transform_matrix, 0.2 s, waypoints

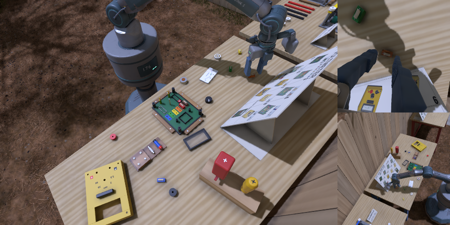R 693 301 42, 4 5 -100, 51 86 6, 41. Base. Camera 969 -352 697, -49 25 -84, 62 78 -13
matrix: -0.861 0.507 0.038 0.693 0.509 0.859 0.052 0.301 -0.006 0.064 -0.998 0.042; gripper: 0.041
base: 0.000 0.000 0.000

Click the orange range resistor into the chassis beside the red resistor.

matrix: -0.861 0.507 0.038 0.692 0.509 0.859 0.052 0.299 -0.006 0.064 -0.998 0.042
